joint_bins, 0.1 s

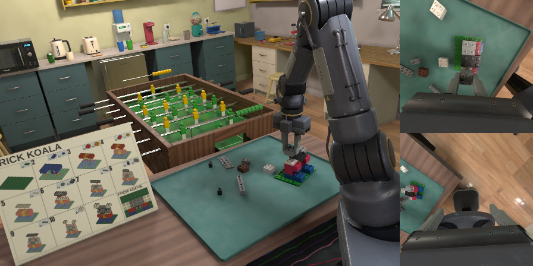R joints 92 -42 97 82 22 95 8, 376 -34 380, 0 0 -100, 0 -100 0, 110. L joints -14 16 -42 117 -11 43 -45, 349 362 122, 0 0 -100, -45 -89 0, 30. Torso joints 572. Base. Camera -637 341 642, 86 29 -41, 28 -96 -10

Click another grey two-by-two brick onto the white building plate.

128 128 128 128 128 128 128 255 130 130 129 128 129 126 127 0 128 128 128 128
